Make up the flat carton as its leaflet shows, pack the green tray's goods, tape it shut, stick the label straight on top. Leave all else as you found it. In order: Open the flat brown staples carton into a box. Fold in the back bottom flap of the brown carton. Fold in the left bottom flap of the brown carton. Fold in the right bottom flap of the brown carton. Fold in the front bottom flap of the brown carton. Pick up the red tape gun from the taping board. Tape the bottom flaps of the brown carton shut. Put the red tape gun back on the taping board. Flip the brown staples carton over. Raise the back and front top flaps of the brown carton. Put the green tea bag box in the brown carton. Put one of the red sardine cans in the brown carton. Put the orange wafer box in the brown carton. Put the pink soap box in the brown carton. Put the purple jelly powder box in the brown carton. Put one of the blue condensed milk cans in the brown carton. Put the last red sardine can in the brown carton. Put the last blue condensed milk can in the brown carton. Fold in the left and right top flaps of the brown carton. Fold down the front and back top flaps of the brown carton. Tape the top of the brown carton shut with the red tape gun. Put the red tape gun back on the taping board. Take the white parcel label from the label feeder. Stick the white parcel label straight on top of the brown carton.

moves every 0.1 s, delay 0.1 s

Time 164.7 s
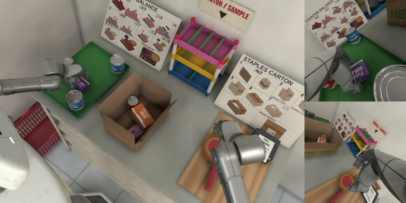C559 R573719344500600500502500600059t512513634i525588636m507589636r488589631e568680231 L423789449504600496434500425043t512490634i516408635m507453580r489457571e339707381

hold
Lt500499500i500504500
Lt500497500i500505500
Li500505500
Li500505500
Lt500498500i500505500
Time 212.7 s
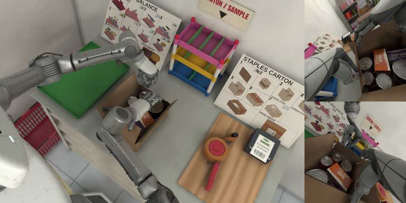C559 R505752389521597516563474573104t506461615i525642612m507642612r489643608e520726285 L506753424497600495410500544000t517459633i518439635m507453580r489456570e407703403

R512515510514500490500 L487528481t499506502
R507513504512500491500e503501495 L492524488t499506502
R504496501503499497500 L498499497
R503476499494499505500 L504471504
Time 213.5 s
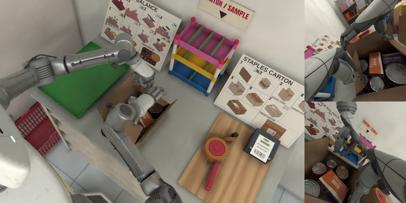C559 R507745392519597515563476574104t506462615i525642612m507642612r489643608e521723290 L504744421497600494410500544004t516466635i517437635m507453580r489457571e404701405

R497485493494499504500 L504481503
hold
R501498498499500500500
L500499499
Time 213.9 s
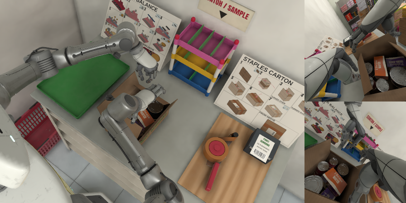C559 R506740390513599508564485576104t506461615i525642612m507642612r489643608e521723292 L505738423497600494410500544002t516463635i517437635m507453580r489457571e405699407

hold
hold
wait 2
L501499498
L501499497
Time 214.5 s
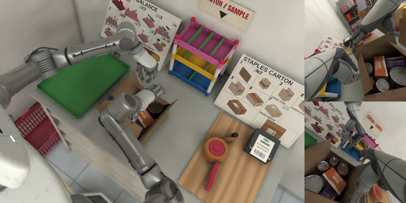C559 R506740390513599507564486576104t506461615i525642612m507642612r489643608e521723292 L505738423497600494410500544002t516463634i517437635m507453580r489457571e405699407

hold
hold
hold
R500504499500499501500 L489498502501503500500t499503500i499496500
R499509499499498501500 L476496506502507499500t499507500i499492500
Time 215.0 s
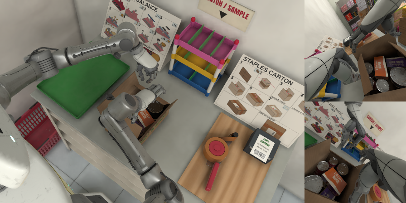C559 R506740390513599507564486576104t506461615i525642612m507642612r489643608e521723292 L505738423497600494410500544002t516463634i517437635m507453580r489457571e406699407

R498516499498497501500 L460494511503511498500t498510500i499490500
R497522500498496502500 L449493510504513498500
R498529500498496502500e502502493 L449495497503511498500i500496500
R500532501500497501500e502503492 L455498479502507499500
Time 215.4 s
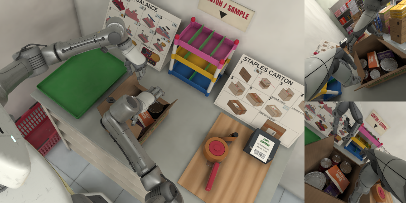C559 R505747390511599505561489579104t506461615i525642612m507642612r489643608e521724290 L490736427499600499417500556015t515472635i516427635m507453580r489457571e393697409

R502532501504498501500e500506488 L462500464
R503531500507499502500e499508485 L467502456
R502530498508499503500e499508482 L473505461499501501500
R502523499508499503500t500498499e500507484 L480510470
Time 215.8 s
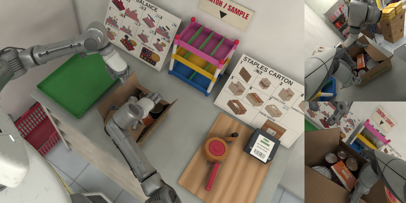C559 R505760391509599509558488580104t506462615i525642612m507643612r489643608e521726285 L473736416500600501421500561017t515473634i517426635m507453580r489457571e374700405

R501520499504500505500e500504491 L490516483
R501518498499500507500t500497498m499500500e500502497 L497521494
R500516498495500509500 L500522499
R499514498493500509500t500495496m499500501 L500521499
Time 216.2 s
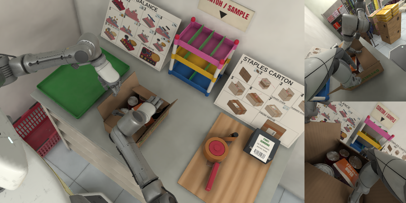C559 R506768392502599513558488580104t506463617i525643611m507643612r489643608e521727282 L467743408500600501421499562017t515473635i517426635m507453580r489457571e367704401

R499511497494500507500t500495495 L500516498
R499509497496500505500t500494495 L500511498
R499507497497501503500t500494494 L500505499
Rt499493494m500497503
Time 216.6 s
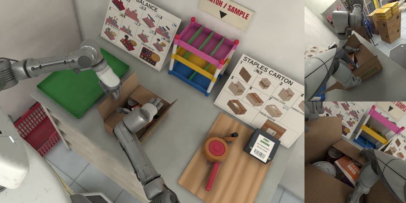C559 R506772392492599506558500581104t506463617i525642611m507645610r489643608e521726283 L467751408499600500421500562017t515473635i517426635m507453580r489457571e367706399

hold
Rt499493493m499497503
Rt499493493m499497503
Rt499492493m499496504
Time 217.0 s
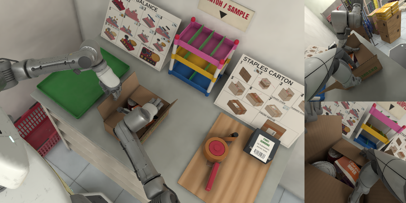C559 R506772392492600505559501581104t506462616i525642611m507644611r489643608e521726284 L467751408500600500421500562017t515473635i517426635m507453580r489457571e367706399

L501499498t500501500i500499500
L505498494499500499500t500504499i500496500
L510496489498500498500
Rm499495504 L516494484498499496500t500503500
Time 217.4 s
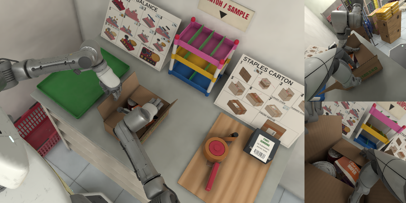C559 R506772392492600505559501581104t506461614i525642611m507644612r489643608e521726284 L468751408500600500421500562019t514474634i517424635m507453580r489457571e368707399

L520493480497499495500
L520495480494500492500
Rm499494504 L520498482491500487500
L518502484488500484500t501497500e504520481
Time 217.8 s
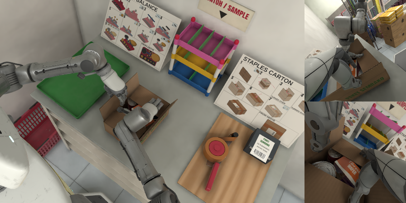C559 R506772392492600505559501581104t506461614i525642611m507644612r489643608e521726284 L475749400508600494421510561026t514480634i517422635m507453580r489457571e371710396

L516505485486500481500t501495500
L513508487486500479500
L510511489485500479500t501496500
Rm499493504 L507513490484500479500
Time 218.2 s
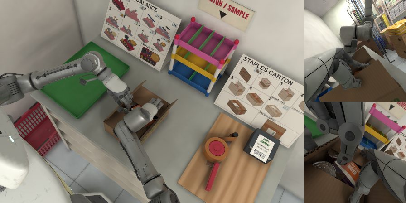C559 R506772392492600505559501581104t506461614i525642611m506644612r489643608e521726284 L483749394532591475428541556025t514479634i517422635m507453580r489457571e371718388

L506515491484499479500t501495499
Rm500493504 L503517492486499481500
L501518494488500483500t501494499
L498518496491500487500
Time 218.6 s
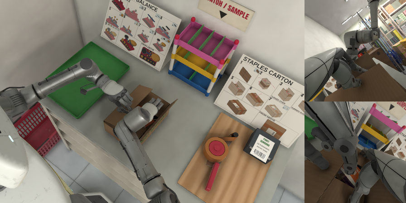C559 R506772392492600505559501581104t506460614i525642611m506644612r489643608e521726284 L486754391556571457444570543022t514476634i517422635m507453580r489457571e375726378

R498503496m499492504 L496517497493500491500t500500501
R498498496 L496514497495500495500t499504501
R498490496 L496511497497500497500t499508502
R499476496 Lt498510502
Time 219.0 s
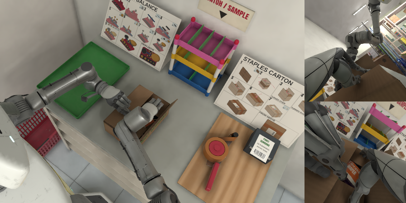C559 R506771392491600505559501581104t506460614i525642611m506642613r489643608e521726284 L485759391565557450454582535014t516468633i517422635m507453580r489457571e380730373

R500462498501500501500t500498498m500500501e509492507 Lt498512502
R504453502503501500500t500500499m501505497e512490508 Lt498513501
R509452503505501498500t500499500m501506497e512490508 Lt498515501
R515454505507501498500t500499500e513491505 Lt497515501
